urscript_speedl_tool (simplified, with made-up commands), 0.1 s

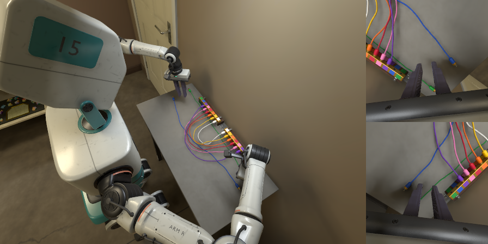R 253 788 282, 8 98 17, 42 -18 89, 24. L -4 790 740, 18 98 -6, -93 19 31, 24. Base. Camera 1693, 0 82 57, 100 0 0

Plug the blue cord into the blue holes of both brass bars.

right: speedl(in_tool([-0.051, -0.089, 0.017, 0.37, -0.16, 1.42]), a=5)
right: rq_move(207)
left: speedl(in_tool([-0.041, 0.132, 0.018, -0.39, -0.10, -1.17]), a=5)
left: rq_move(207)
set_base([0.000, 0.000, 0.00])
